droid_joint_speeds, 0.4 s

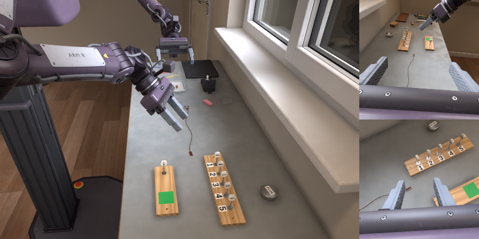R joints 17 66 -63 127 -3 -71 -80, 423 -246 158, 61 -22 -77, -36 -93 -2, 50. L joints 57 59 -95 95 -13 44 -137, 442 81 207, 1 -96 -27, -100 -1 1, 110. Torso joints 846. Camera 353 -861 577, 9 83 -56, 99 -11 0

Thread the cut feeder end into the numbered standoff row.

[-0.04, -0.72, 0.15, -0.53, -0.05, -0.46, 0.25, 0.54, 0.00, 0.00, 0.00, 0.00, 0.00, 0.00, 0.00, 0.00, 0.000]
